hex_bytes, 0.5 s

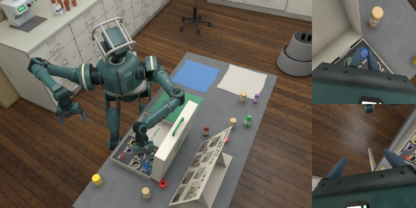R -545 1114 917, 0 100 0, 100 0 8, 110. L -148 1251 705, 7 86 -50, -99 0 -13, 21. Base. Camera 1343, -6 74 67, 100 8 0

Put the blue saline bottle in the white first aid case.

8008008008008008000007D97FA82D8008008009D5800800800
